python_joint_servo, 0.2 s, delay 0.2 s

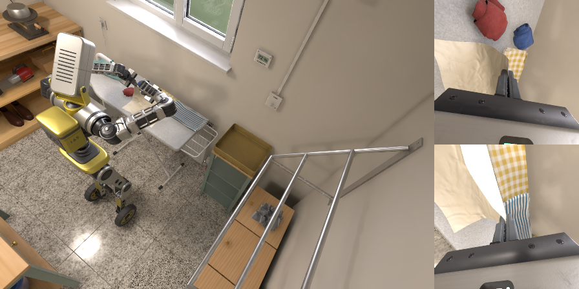R joints 107 27 -114 105 -112 65 -4, 521 -85 1035, 52 0 -85, 85 -1 52, 2. L joints 69 35 -67 108 -132 91 153, 522 128 1036, 52 0 -85, 85 -1 52, 2. Torso joints 475. Base. Camera -334 -902 2195, 56 21 -80, 55 -81 18
right.servo_j([1.876, 0.469, -1.991, 1.833, -1.949, 1.138, -0.064])
right.gripper.move(0.002)
left.servo_j([1.207, 0.618, -1.176, 1.887, -2.303, 1.591, 2.669])
left.gripper.move(0.002)
torso.move(0.475)
base.move(0.000, 0.000, 0.000)

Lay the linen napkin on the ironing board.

right.servo_j([1.807, 0.433, -1.999, 1.704, -1.915, 1.093, -0.152])
right.gripper.move(0.000)
left.servo_j([1.186, 0.575, -1.191, 1.756, -2.299, 1.537, 2.609])
left.gripper.move(0.000)
